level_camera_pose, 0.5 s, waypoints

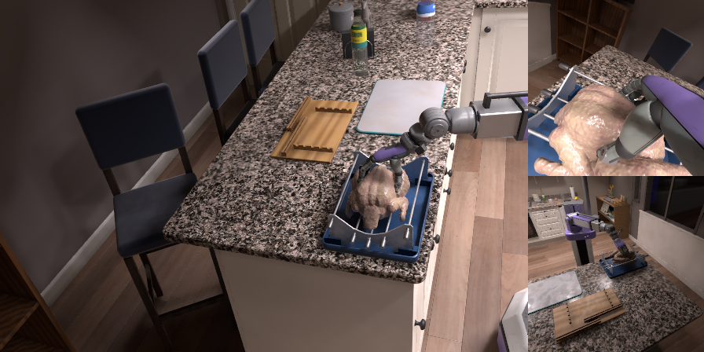R 186 942 1157, -22 94 -25, -92 -11 38, 87, tips 11 4 124, 21 105 116, 2 107 122, -12 105 120, -28 101 98. Base. Camera 1072, -9 59 80, 99 16 0
R547736539478594475408489538087t500500500i500500500m500500500r500500500l500500500 B500500500

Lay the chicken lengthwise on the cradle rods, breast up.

R547736539480595478408489538069t504542491i500476507m503468499r500491502l500492504
